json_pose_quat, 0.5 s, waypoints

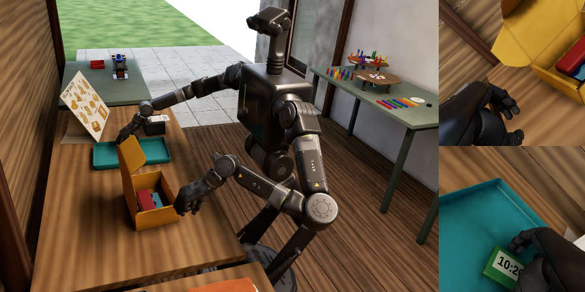R 494 -490 818, 0 0 -100, 99 13 1, 71, tips 15 3 125, 24 90 126, 6 90 125, -10 40 66, -22 39 60. L 390 233 953, 9 -3 -100, -97 20 -9, 22, tips 15 -28 125, 24 -65 125, 7 -65 125, -10 -40 66, -21 -39 59. Base. Camera 656 1136 1728, -33 -81 -48, -94 35 5
{"right": {"position": [0.494, -0.490, 0.818], "rotation": [0.001, 0.661, 0.751, 0.003], "gripper": 0.071, "thumb": [0.015, 0.003, 0.125], "index": [0.024, 0.090, 0.126], "middle": [0.006, 0.090, 0.125], "ring": [-0.010, 0.040, 0.066], "little": [-0.022, 0.039, 0.060]}, "left": {"position": [0.390, 0.233, 0.953], "rotation": [0.027, -0.629, 0.776, -0.039], "gripper": 0.022, "thumb": [0.015, -0.028, 0.125], "index": [0.024, -0.065, 0.125], "middle": [0.007, -0.065, 0.125], "ring": [-0.010, -0.040, 0.066], "little": [-0.021, -0.039, 0.059]}, "base": [0.000, 0.000, 0.000]}

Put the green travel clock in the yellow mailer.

{"right": {"position": [0.493, -0.490, 0.816], "rotation": [0.000, 0.661, 0.751, 0.002], "gripper": 0.043, "thumb": [0.015, 0.018, 0.125], "index": [0.024, 0.073, 0.126], "middle": [0.006, 0.073, 0.126], "ring": [-0.010, 0.040, 0.065], "little": [-0.021, 0.039, 0.060]}, "left": {"middle": [0.007, -0.064, 0.126]}}
